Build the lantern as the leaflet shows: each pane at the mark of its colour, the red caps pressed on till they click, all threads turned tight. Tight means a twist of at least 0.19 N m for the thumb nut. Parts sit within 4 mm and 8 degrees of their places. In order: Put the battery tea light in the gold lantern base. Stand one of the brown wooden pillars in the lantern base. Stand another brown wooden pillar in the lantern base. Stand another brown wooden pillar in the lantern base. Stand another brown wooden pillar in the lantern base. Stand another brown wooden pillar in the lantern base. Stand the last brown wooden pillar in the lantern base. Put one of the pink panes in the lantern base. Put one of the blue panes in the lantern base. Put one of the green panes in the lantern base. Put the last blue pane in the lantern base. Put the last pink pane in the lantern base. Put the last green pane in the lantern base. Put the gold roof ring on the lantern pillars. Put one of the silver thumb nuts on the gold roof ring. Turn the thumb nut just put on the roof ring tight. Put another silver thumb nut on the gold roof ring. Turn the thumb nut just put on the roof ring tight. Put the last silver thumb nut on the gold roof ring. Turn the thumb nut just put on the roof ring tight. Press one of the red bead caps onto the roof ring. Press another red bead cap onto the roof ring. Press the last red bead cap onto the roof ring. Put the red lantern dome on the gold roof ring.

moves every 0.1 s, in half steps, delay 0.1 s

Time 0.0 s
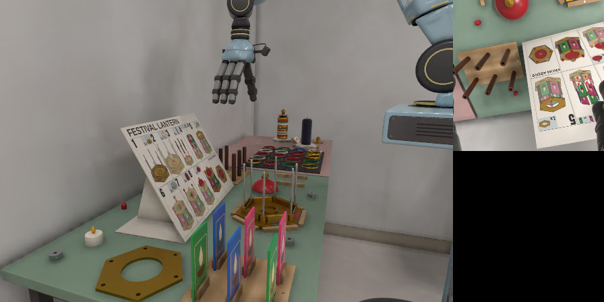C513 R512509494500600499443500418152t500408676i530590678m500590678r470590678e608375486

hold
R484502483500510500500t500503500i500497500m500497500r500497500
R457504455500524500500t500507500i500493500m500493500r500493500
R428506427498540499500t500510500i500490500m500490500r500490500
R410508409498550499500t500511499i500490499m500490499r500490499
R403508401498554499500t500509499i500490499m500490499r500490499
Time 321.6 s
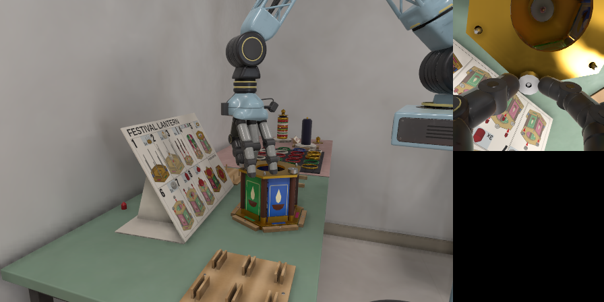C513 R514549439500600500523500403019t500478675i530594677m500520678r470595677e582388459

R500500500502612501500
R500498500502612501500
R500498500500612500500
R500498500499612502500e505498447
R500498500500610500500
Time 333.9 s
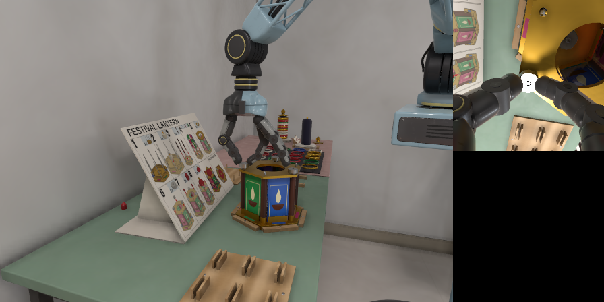C513 R514547440500600500598500480012t500482675i530612667m500517677r470613666e589406388

Ri500506496r500504496
Rr500504497
Ri500503498m500499499
R500500500500500500500r500502499
Rr500501499
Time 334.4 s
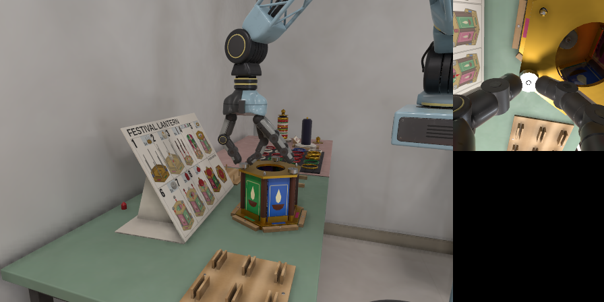C513 R514547440500600500598500480013t500481675i530620661m500517678r470620661e589406388

Rr500502498
hold
Rr500504497
R500504500500496500500t500498500i500501499m500501500r500505496
R500506500500492500500t500494501i500503498m500505501
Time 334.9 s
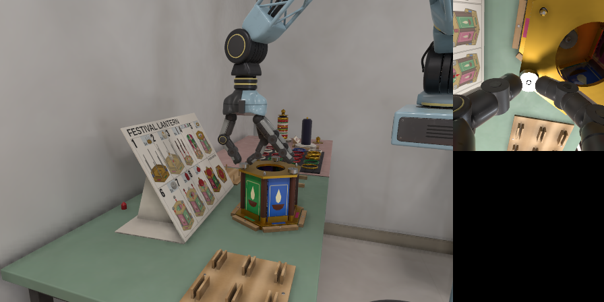C513 R514547440500600500598500480013t500481675i530620661m500517677r470621661e589406389

R500506500500462500500t500492501i500504496m500508501r500503497
R500506500501426498500t500492500i500504497m500509501
R501502503500404500500t500495500m500507501
R502498501500398500500m500503500r500504496e498468552
R500498500500398500500r500504496
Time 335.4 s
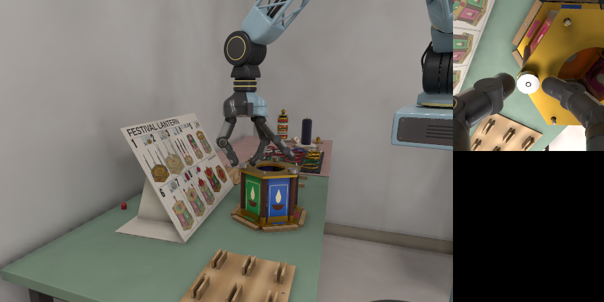C513 R514548440500600500595500532031t500472676i530625657m500526678r470622660e588400398

R500500500500398500500
R500500500500398500500r500504496
R502498501500396500500r500503497
R500498500500394500500
R500500500501394498500e497482549
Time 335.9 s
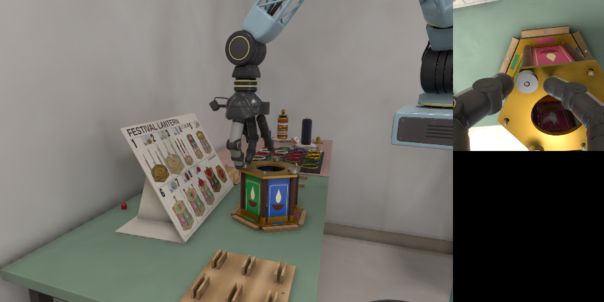C513 R514548439500600500531500595031t500472676i530625657m500527678r470621660e587393412

R501500503501394498500
R500500500500394500500r500503497
R500498500498394499500
R502500501498394499500e497488549
R500500500500394500500r500503497
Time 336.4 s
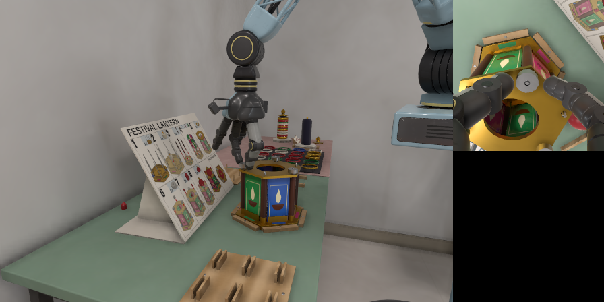C513 R514548439500600500441500581031t500472676i530625657m500527678r470620661e586389425

R500500500500394500500
R500498500501394498500
R501498503501394498500r500503497
R502500501500394500500
R502500501498394499500r500503497
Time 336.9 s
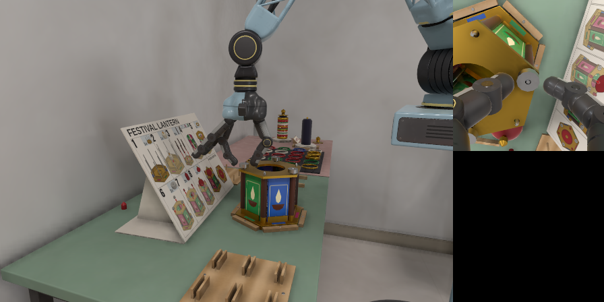C513 R514548439500600501400500499031t500472676i530625657m500527678r470618663e585387437

R501500503499394497500r500503497
R500500500501394498500
R500500500500394500500e495498539
R500500500500394500500
R499500502500394500500r500506495
